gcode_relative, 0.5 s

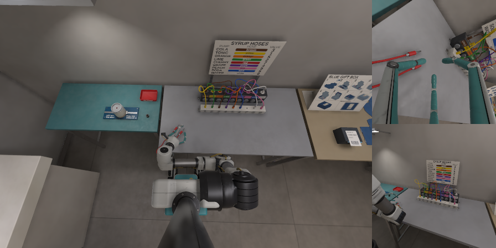R 413 32 101, 73 -31 -61, -6 -92 40, 51, tips 0 -32 200, 28 16 199, -28 16 200. Base. Head 0 68. Camera 30 -6 1169, 37 0 -93, 0 -100 0

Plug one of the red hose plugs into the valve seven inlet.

G91 G1 X1.4 Y14.0 Z-32.9 A0.0 B0.0 C-9.3 S51.2
